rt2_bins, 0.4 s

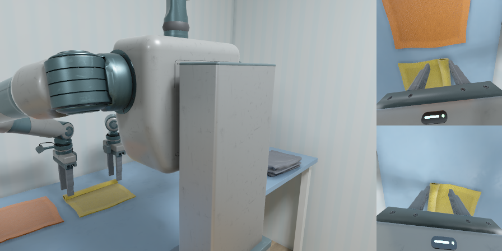R 635 -134 54, 3 0 -100, -100 0 -3, 62. L 636 89 54, 3 0 -100, 100 -1 3, 62. Base. Camera -443 455 563, 69 -69 -22, -71 -71 1

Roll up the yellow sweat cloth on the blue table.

0 142 127 119 127 159 128 153 140 125 118 129 159 128 149 128 128 128
